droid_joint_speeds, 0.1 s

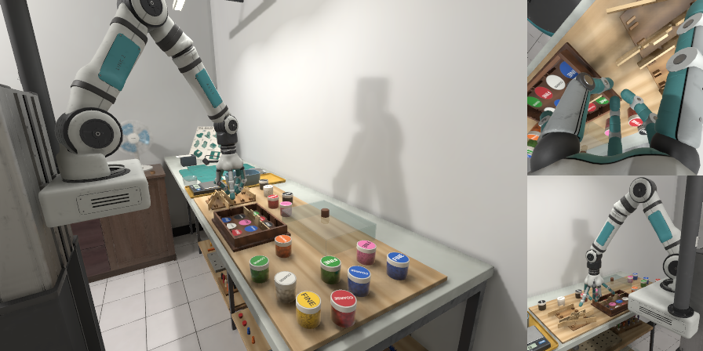R joints -20 24 124 -1 31 24, 472 147 963, 3 0 -100, 100 -6 3, 20, tips 0 -18 146, 112 -36 130, 11 14 146, -11 15 147, -113 -37 129. Torso joints 760. Base. Camera 138 -745 1264, 45 85 -25, 88 -48 -4

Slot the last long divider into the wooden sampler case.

[-0.43, 0.20, -0.30, 0.05, 0.17, 0.43, 0.87, 0.000, 0.000, 0.000, 0.000, 0.000, 0.000, 0.000, 0.000, 0.000, 0.000, 0.000, 0.000, 0.000, 0.000, 0.000, 0.000, 0.000, 0.000, 0.00]
